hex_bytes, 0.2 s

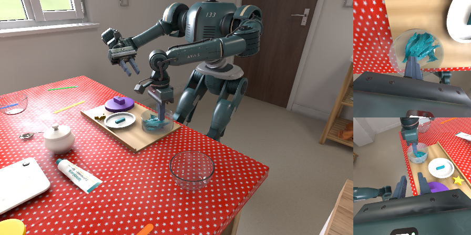R -183 286 887, 54 57 -62, -76 1 -65, 30. L -55 395 696, 1 100 0, -50 1 86, 0. Base. Camera 1196, 0 50 87, 100 0 0

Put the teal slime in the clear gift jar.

800800800800800800BA27F67EC800800800800FE5800800800
